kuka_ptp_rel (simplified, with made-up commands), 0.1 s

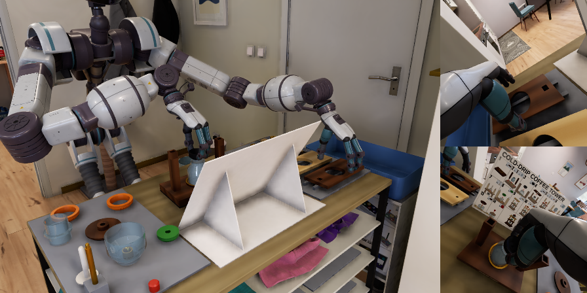R joints 92 28 -72 117 34 -98 77, 677 41 143, 3 1 -100, 100 -1 3, 48, tips 21 24 153, 30 93 155, 5 92 154. L joints 78 37 -31 65 43 -67 7, 948 435 71, 0 0 -100, -100 0 0, 106, tips 21 5 153, 34 -121 155, 9 -121 155. Torso joints 447. Base. Camera 1549 -568 588, -72 58 -38, 64 77 -3

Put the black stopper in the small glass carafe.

R: PTP_REL {A1 -0.11, A2 0.19, A3 0.00, A4 0.03, A5 -0.06, A6 0.17, A7 -0.07}
R: GRIP(33.1)
L: GRIP(106.2)
